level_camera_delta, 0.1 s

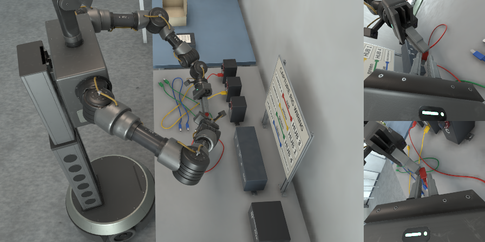R 114 1221 1003, 2 59 81, 79 49 -38, 15. L 115 1213 1041, 14 41 -90, -39 86 33, 16. Base. Camera 2139, 0 78 63, 100 0 0

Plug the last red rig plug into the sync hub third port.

R499501502500500500485 L500499497499500500512
